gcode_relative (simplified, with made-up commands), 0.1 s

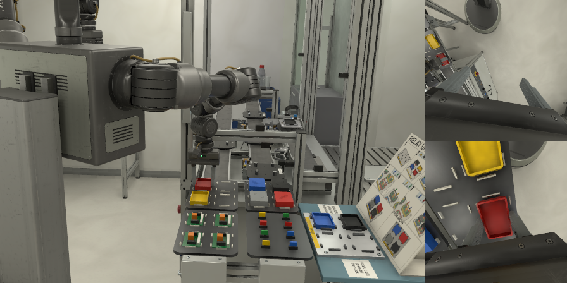R 539 -93 32, 0 0 -100, -49 87 0, 55. L 375 292 437, 0 0 -100, 0 100 0, 110. Base. Camera -735 -925 598, 82 51 -26, 54 -84 2

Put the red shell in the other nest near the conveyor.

T1 G91 G1 X0.1 Y0.0 Z5.1 A0.0 B0.0 C0.0 S45.5
